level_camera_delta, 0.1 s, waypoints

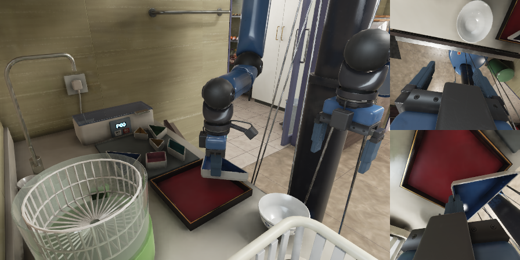R 54 396 568, 0 100 0, 16 0 99, 3. L 315 287 465, 0 100 0, -58 0 82, 94. Base. Camera 473, -1 43 90, 100 1 0

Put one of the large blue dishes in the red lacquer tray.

R499503501500499501497 L500500500
